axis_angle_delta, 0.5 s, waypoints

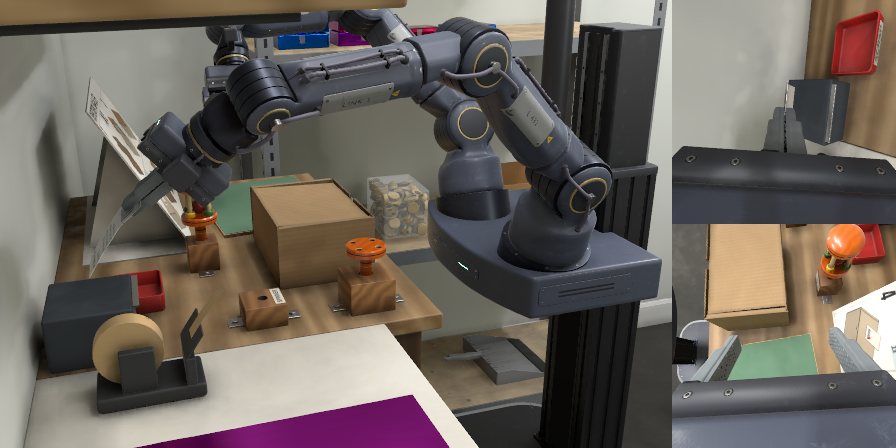R 559 -98 197, -1 61 -79, 100 1 0, 100. L 763 300 195, 72 -33 -61, -65 0 -76, 0. Base. Camera 747 1219 479, -25 -91 -34, -96 27 -3

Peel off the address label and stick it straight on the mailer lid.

right position: 0.0 0.0 0.0
left position: -8.2 -6.9 5.3; rotation: -0.04 1.00 0.03 5.4
base: 0.0 0.0 0.0
